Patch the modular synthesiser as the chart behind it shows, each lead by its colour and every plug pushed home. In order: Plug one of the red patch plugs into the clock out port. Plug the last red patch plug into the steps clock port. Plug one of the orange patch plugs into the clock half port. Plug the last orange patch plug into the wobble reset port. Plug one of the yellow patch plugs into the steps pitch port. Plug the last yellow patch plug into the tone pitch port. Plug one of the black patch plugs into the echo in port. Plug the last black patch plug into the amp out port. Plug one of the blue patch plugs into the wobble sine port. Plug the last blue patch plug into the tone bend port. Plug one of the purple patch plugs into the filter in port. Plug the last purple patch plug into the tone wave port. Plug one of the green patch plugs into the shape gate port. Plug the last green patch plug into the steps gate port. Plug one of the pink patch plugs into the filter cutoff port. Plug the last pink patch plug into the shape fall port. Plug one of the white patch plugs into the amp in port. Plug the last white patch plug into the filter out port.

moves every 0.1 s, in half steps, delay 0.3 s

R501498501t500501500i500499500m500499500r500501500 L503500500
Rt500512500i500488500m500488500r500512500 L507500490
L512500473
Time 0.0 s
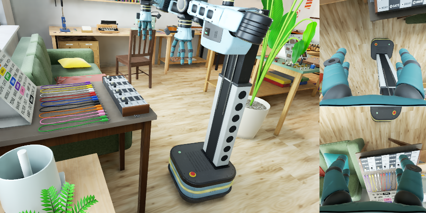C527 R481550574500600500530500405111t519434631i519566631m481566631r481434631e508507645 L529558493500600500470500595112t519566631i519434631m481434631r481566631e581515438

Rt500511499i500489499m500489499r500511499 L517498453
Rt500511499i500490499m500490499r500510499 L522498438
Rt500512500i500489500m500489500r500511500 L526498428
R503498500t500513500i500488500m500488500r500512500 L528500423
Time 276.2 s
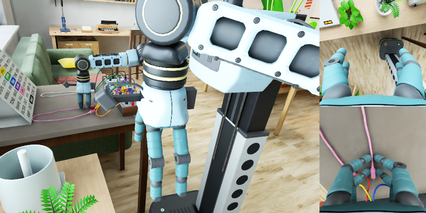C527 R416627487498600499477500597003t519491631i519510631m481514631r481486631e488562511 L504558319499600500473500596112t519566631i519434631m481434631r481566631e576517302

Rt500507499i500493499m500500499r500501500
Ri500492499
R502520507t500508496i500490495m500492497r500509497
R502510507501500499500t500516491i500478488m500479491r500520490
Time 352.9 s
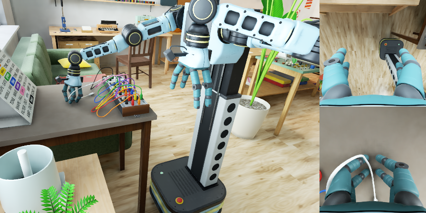C527 R395626499488598485420499559013t519484631i519514631m481514630r481484630e468544533 L526558389500600500456500590112t519566631i519434631m481434631r481566631e601517385

R525488534507498496500t500492502i500513504m500510503r500491503e524574550
R537490554510498493500t500492502m500511503r500491503
R544494568511498491500m500507502r500495502
R547498573512498490500t500499501m500503501
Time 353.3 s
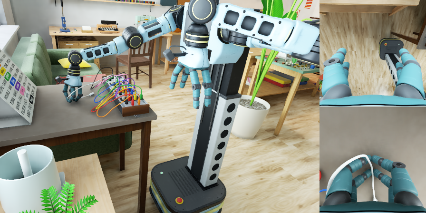C527 R395626500488598485420499560000t519490629i519505628m481507628r481491628e469549536 L526558389500600500456500590112t519566631i519434631m481434631r481566631e601517385

R545500572514498488500
R541500565512498490500
R535500554511498491500
R526500543507498493500
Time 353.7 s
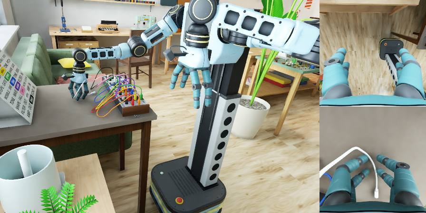C527 R401625509492599491419499559017t519482631i519516631m481517631r481484631e475561547 L526558389500600500456500590112t519566631i519434631m481434631r481566631e601517385

hold
hold
R504500504501500499500
hold
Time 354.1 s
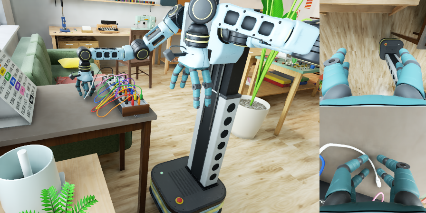C527 R407625518498600497418500558017t519483631i519516631m481517631r481484631e478566553 L526558389500600500456500590112t519566631i519434631m481434631r481566631e601517385

hold
R501498501
hold
R499498501500494500500t500499500i500502500m500501500r500498500
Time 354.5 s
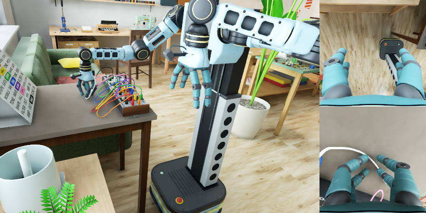C527 R408625520499600498418500557017t519483631i519516631m481517631r481484631e478566554 L526558389500600500456500590112t519566631i519434631m481434631r481566631e601517385

R494496503500478500500
R490496507500464500500i500501500
R492496514500454500500
R495498520500452500500
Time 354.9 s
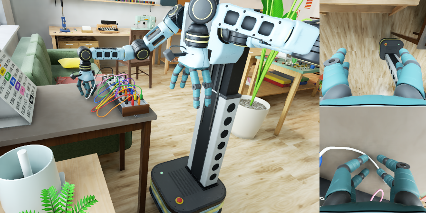C527 R408625520499600498418500557017t519483631i519517631m481517631r481483631e478566554 L526558389500600500456500590112t519566631i519434631m481434631r481566631e601517385

R501500528500452500500
R505500532500456500500
R508500538499464499500
R507500539499476499500
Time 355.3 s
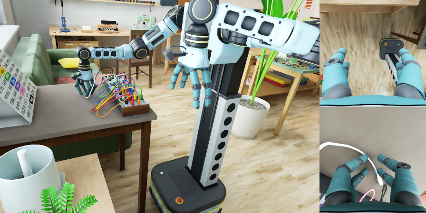C527 R407624521499600498407500537019t519482631i519518631m481518631r481482631e476565555 L526558389500600500456500590112t519566631i519434631m481434631r481566631e601517385

R507500539
R507500534
R505498524500498500500
hold
